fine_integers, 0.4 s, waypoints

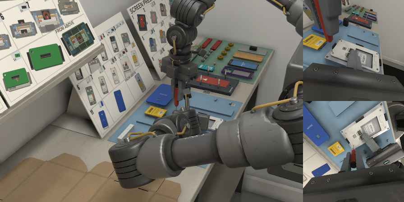R 498 -198 106, 0 0 -100, -96 28 0, 14. L 440 -209 34, 19 -88 -43, -98 -21 0, 0. Base. Camera 17 1048 823, 36 -79 -49, -90 -43 4
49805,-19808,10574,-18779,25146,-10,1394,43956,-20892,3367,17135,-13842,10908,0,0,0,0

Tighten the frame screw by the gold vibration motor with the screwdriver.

49902,-19875,10698,-27621,14925,10,26,43995,-20792,2767,17256,-13926,10798,6,0,1,0
